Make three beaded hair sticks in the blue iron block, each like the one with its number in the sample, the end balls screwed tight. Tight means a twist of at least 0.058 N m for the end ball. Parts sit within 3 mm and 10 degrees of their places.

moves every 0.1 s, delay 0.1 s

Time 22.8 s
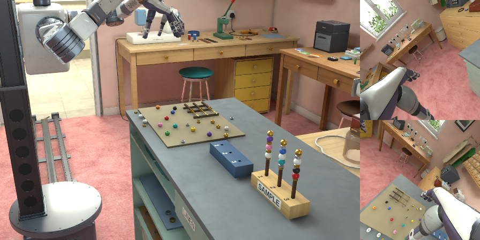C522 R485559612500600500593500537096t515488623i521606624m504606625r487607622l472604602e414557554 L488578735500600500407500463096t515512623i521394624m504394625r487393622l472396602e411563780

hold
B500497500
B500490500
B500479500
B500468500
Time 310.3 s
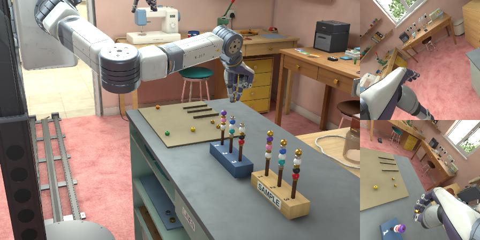C522 R546595547500600500549500587007t515536625i524558625m506558625r490542557l478541552e469557481 L458549723500600500422500437096t515512623i521394624m504394625r487393622l472396602e368537732

R504483442500493501500
R504492441500493501500
R504500446500494500500
R503504453499495500500
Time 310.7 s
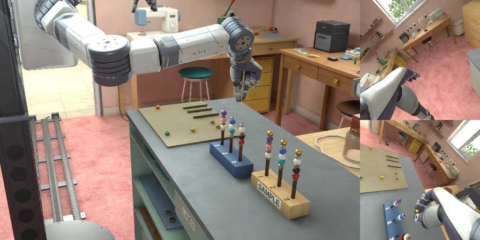C522 R548589526500600501542499591007t515536625i524558625m506558625r490542557l478541552e465551476 L458549723500600500422500437096t515512623i521394624m504394625r487393622l472396602e368537732

R502510467499496500500
R501515481
R501518492
R500517498e500501500
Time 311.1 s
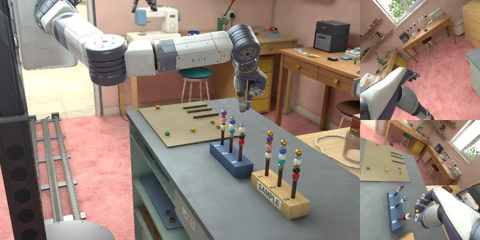C522 R549592514500600500538500593007t515536625i524558625m506558625r490542557l478541552e464550475 L458549723500600500422500437096t515512623i521394624m504394625r487393622l472396602e368537732

R500510500e501499500
hold
hold
hold
hold
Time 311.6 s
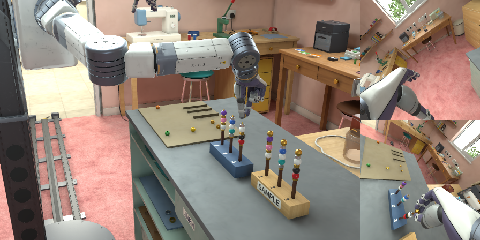C522 R549597514500600500538500593007t515536625i524558625m506558625r490542557l478541552e464551475 L458549723500600500422500437096t515512623i521394624m504394625r487393622l472396602e368537732

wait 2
R500501500
R501503500
R501505500
R501506501
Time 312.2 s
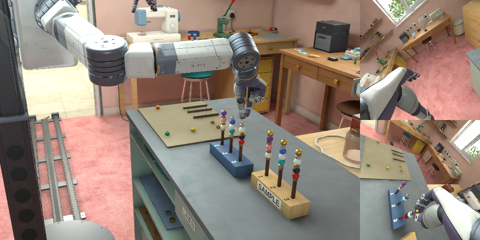C522 R549597514500600500538500593007t515536625i524558625m506558625r490542557l478541552e464551475 L458549723500600500422500437096t515512623i521394624m504394625r487393622l472396602e368537732

R500506501
R500506501
R500506500
R500505500
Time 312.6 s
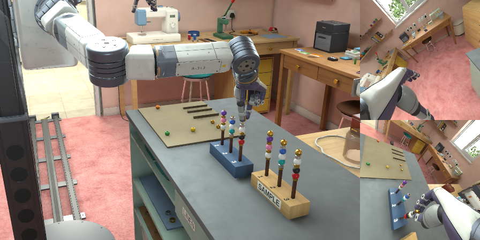C522 R549599514500600500538500593007t515536625i524558625m506558625r490542557l478541552e464551475 L458549723500600500422500437096t515512623i521394624m504394625r487393622l472396602e368537732

hold
R500500500
hold
hold
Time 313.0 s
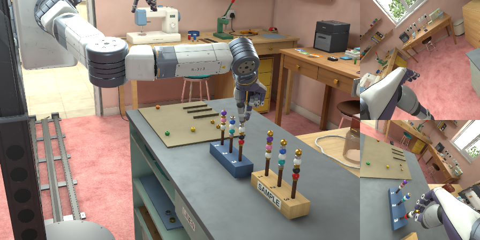C522 R549600514500600500538500593007t515536625i524558625m506558625r490542557l478541552e464552475 L458549723500600500422500437096t515512623i521394624m504394625r487393622l472396602e368537732

hold
Ri500497499m500497499r500501500
hold
hold
R500497500
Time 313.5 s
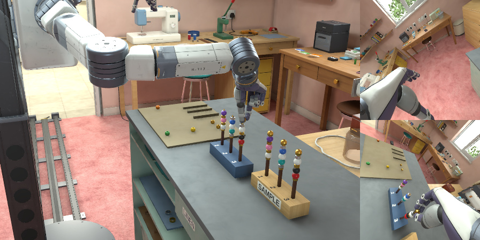C522 R549600514500600500538500593007t515536625i524558625m506558625r490542557l478541552e464552475 L458549723500600500422500437096t515512623i521394624m504394625r487393622l472396602e368537732

R500494500
R501491500
R500491500
R500494500
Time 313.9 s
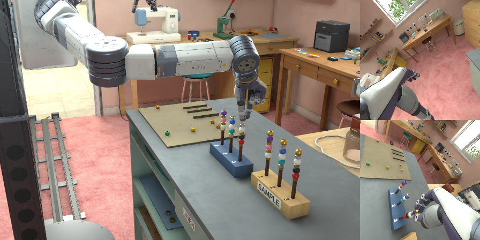C522 R549598514500600500538500593007t515536625i524558625m506558625r490542557l478541552e464551475 L458549723500600500422500437096t515512623i521394624m504394625r487393622l472396602e368537732

hold
hold
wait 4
R500501500
R500502500
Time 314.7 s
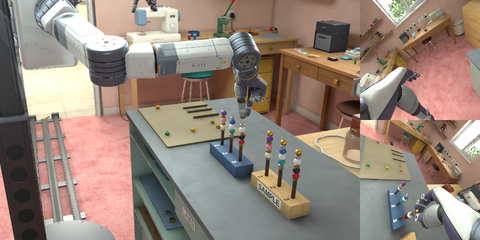C522 R549597514500600500538500593007t515536625i524558625m506558625r490542557l478541552e464551475 L458549723500600500422500437096t515512623i521394624m504394625r487393622l472396602e368537732

R499504500
R499505500
R499506499
R499506499
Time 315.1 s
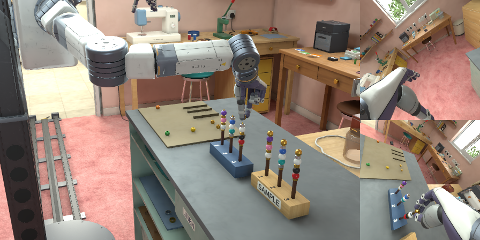C522 R549598514500600500538500593007t515536625i524558625m506558625r490542557l478541552e464551475 L458549723500600500422500437096t515512623i521394624m504394625r487393622l472396602e368537732

R500505500
R500503500
R500502500
R500502500
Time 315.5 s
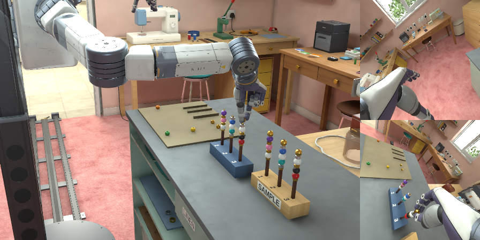C522 R549600514500600500538500593007t515536625i524558625m506558625r490542557l478541552e464552475 L458549723500600500422500437096t515512623i521394624m504394625r487393622l472396602e368537732

R500502500
R500502500
R500502500
R500502500
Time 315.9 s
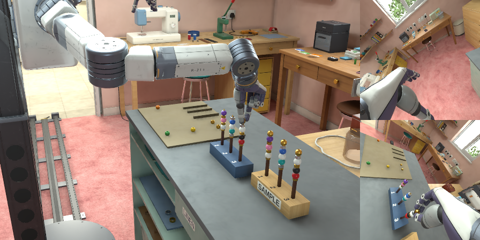C522 R549601514500600500538500593007t515536625i524558625m506558625r490542557l478541552e463552475 L458549723500600500422500437096t515512623i521394624m504394625r487393622l472396602e368537732

hold
R500502500
hold
R500500500
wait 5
R500500500500501500500
R500500501500508500500t502512496i498495499m499495498
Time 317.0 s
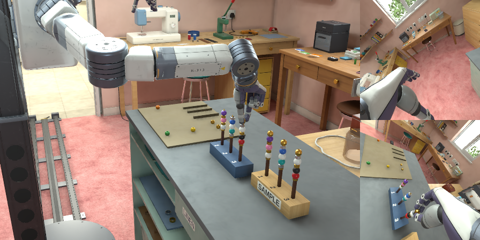C522 R549601514500600500538500593007t515536625i524558625m506558625r490542557l478541552e463552475 L458549723500600500422500437096t515512623i521394624m504394625r487393622l472396602e368537732

R499501501500516500500t502513495m499494497r499500499l500501500
R499501500500528500500t502514495i498494498m500493497l500501499
R499500500500538500500i499493498r500501499
R500500500500543500500r500501499
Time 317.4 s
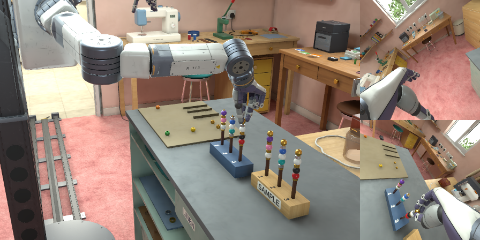C522 R549601514500600500554500584006t516537624i523558626m506558625r490542557l478542552e460548472 L458549723500600500422500437096t515512623i521394624m504394625r487393622l472396602e368537732

R500501501501543500500
R500501501501543500500
R500501501501543500500
R500501501500544500500
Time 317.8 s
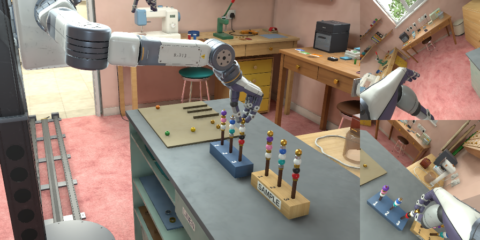C522 R548601514499600500590501543006t516537624i524558626m507558625r490543556l478542551e454540468 L458549723500600500422500437096t515512623i521394624m504394625r487393622l472396602e368537732

R501501500500546500500
R501501499500550500500
R502501499500556500500
R501501500500561500500
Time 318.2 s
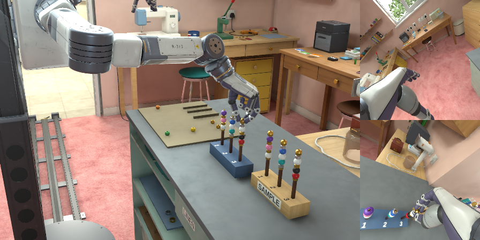C522 R548601514500600500599500485006t516537624i524558626m507558625r490543556l478542551e457544469 L458549723500600500422500437096t515512623i521394624m504394625r487393622l472396602e368537732

R501501500500563500500e538545537
R500501500499561501500
R500501500499556502500
R500501502500551502500e534513538
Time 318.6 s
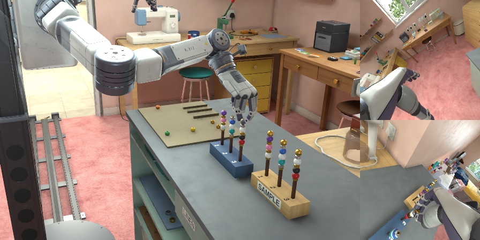C522 R549601514501600501560500420006t516537624i524558626m507558625r490543556l478542551e468559481 L458549723500600500422500437096t515512623i521394624m504394625r487393622l472396602e368537732

R500501502500540501500e528489524
R499500501500529501500t501510497i499495498m499495498e522473512
R499500499500510501500t500504499i499498499m500498499e509476500
R499501498500492501500t500499500i500501500m500501500
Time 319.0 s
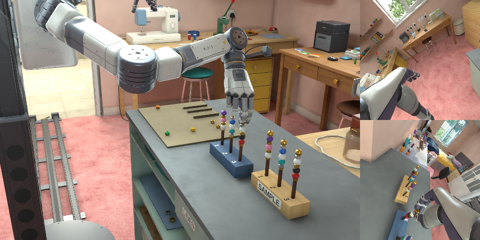C522 R549601515501600500510500400006t516537624i524558626m506558625r490543556l478542551e479558491 L458549723500600500422500437096t515512623i521394624m504394625r487393622l472396602e368537732

R500501499500470501500t500497500i500503500m501503500
R500501499500453501500t500496500i500505500m500505500
R499500500500443500500
R499500500500441500500m500502500
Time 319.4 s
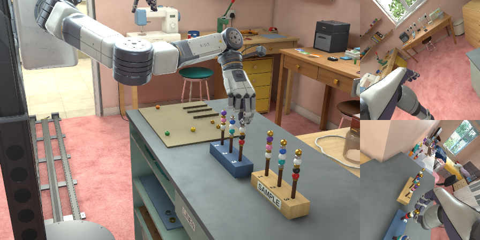C522 R549601514500600500538500407012t516534624i524561626m507561625r490543556l478542551e475553485 L458549723500600500422500437096t515512623i521394624m504394625r487393622l472396602e368537732

R499499501500441499500r500500503l500500502
R500499501501441500500t500499500r500498506l501498505
R500498500501444499500r500499504l500499503
R500498500501447499500t499499500i500499500r500498505l501498505
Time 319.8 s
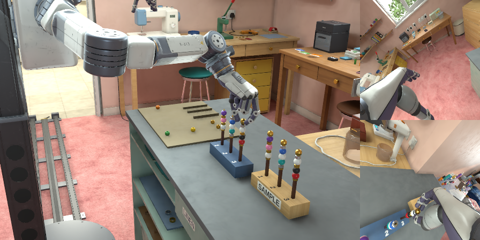C522 R548602514499600499591501459016t516532624i524563626m507563625r490542559l478541553e461544472 L458549723500600500422500437096t515512623i521394624m504394625r487393622l472396602e368537732

R500499499501451499500r500498504l501499504
R501499499501455499500
R502499499501458499500r500500502
R502498500501459499500l500500501
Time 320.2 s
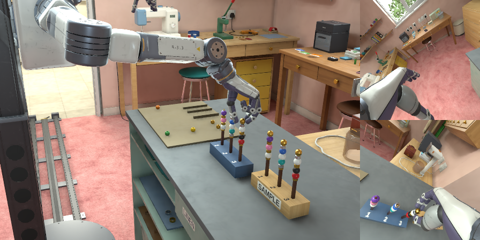C522 R548602514499600499597501523017t515531624i524563626m507563625r490540564l479539558e455538468 L458549723500600500422500437096t515512623i521394624m504394625r487393622l472396602e368537732

R502499500501459499500r500500501
R501499500500460499500t500502500i500497500m499498500
R501499500500464499500t500505500i500494500m499495500
R500500501500471500500i500494500m500495500e515509509
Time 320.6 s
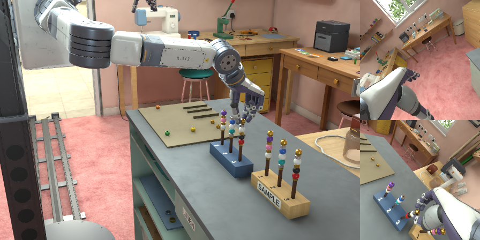C522 R549601514500600500573500569016t515531624i524562626m507563625r490540566l479539559e457541469 L458549723500600500422500437096t515512623i521394624m504394625r487393622l472396602e368537732

R500500501500482500500t500505500i500494500m500495500
R500500500500493500500t500499500i500493500m500500499
R500501499500505500500t500502499i499497499m500498499
R500501499500514500500t500508497i499497498m500496498r500500499l500500499
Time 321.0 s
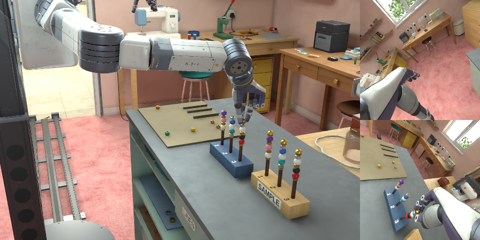C522 R549601514500600500551500586008t515534625i525555626m506559626r490540566l479539559e461543472 L458549723500600500422500437096t515512623i521394624m504394625r487393622l472396602e368537732

R499501500500525500500t501512496m500495498r500500497l501500497
R499500500500533500500t501511497
R499500500500538500500i499497499r500500497
R500500500500540500500i499496499m500494498r500500497l501500498
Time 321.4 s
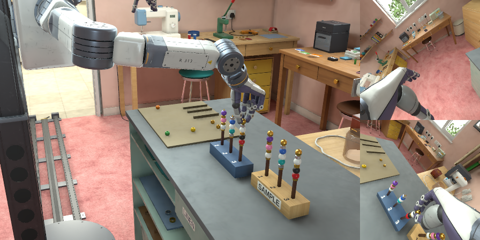C522 R549601514500600500573500568006t515535624i524555625m506559625r490540563l479539557e457540469 L458549723500600500422500437096t515512623i521394624m504394625r487393622l472396602e368537732

R500500501501540500500t501511496i498495498m499493497l500500498
R500500501501541500500t502513496m499492497r500500497l500500498
R501500501500544500500r500501497l500500498
R501500500500548500500l500501498
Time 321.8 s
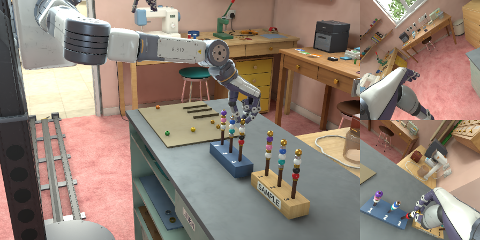C522 R548601514500600500596500529006t515536624i524554625m506559625r490540561l479539555e454538467 L458549723500600500422500437096t515512623i521394624m504394625r487393622l472396602e368537732

R501500500500552500500r500501498l500501498
R501500500500556500500
R501500500500558500500e536524526
R501500500500559500500t501512496r500501499l500501499
